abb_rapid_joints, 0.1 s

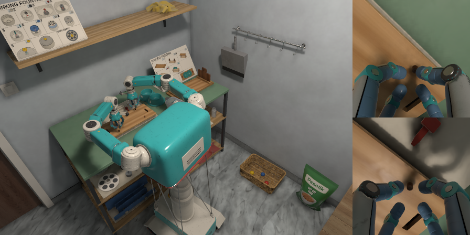R joints 91 38 -77 55 -85 88 -39, 614 -211 76, 1 0 -100, -28 -96 0, 30, tips 0 -22 123, 22 0 123, 0 21 123, -22 0 123. L joints 96 24 -77 69 -85 87 -127, 522 25 78, 0 -1 -100, -98 19 0, 21, tips 0 17 121, 17 0 121, 0 -17 121, -17 0 121. Torso joints 350. Base. Camera -656 690 1167, 52 -57 -64, -77 -63 -7
T_ROB_R: MoveAbsJ [90.6,37.6,-77.4,54.6,-85.3,87.7,-39.0], vmax, fine, tool0;
T_ROB_R: g_MoveTo 29.9;
T_ROB_R: Set_thumb [0.0,-21.9,122.9];
T_ROB_R: Set_index [21.6,0.0,122.8];
T_ROB_R: Set_middle [0.0,21.5,123.3];
T_ROB_R: Set_ring [-21.6,0.0,122.8];
T_ROB_L: MoveAbsJ [95.6,23.8,-77.3,68.7,-85.0,87.1,-127.1], vmax, fine, tool0;
T_ROB_L: g_MoveTo 21.4;
T_ROB_L: Set_thumb [0.0,17.5,121.2];
T_ROB_L: Set_index [17.3,0.0,120.7];
T_ROB_L: Set_middle [0.0,-17.3,120.7];
T_ROB_L: Set_ring [-17.3,0.0,120.7];
Set_torso [349.8];
Set_base [0.0,0.0,0.0];

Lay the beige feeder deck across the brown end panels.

T_ROB_R: g_MoveTo 29.6;
T_ROB_R: Set_thumb [0.0,-21.8,122.9];
T_ROB_R: Set_index [22.2,0.0,123.0];
T_ROB_R: Set_middle [0.0,21.3,122.9];
T_ROB_R: Set_ring [-21.9,0.0,122.9];
T_ROB_L: MoveAbsJ [95.6,23.8,-77.3,68.7,-84.9,87.1,-127.1], vmax, fine, tool0;
T_ROB_L: g_MoveTo 29.0;
T_ROB_L: Set_thumb [0.0,21.3,123.0];
T_ROB_L: Set_index [21.3,0.0,123.5];
T_ROB_L: Set_middle [0.0,-21.3,123.5];
T_ROB_L: Set_ring [-21.3,0.0,123.5];
Set_base [0.1,0.0,0.0];
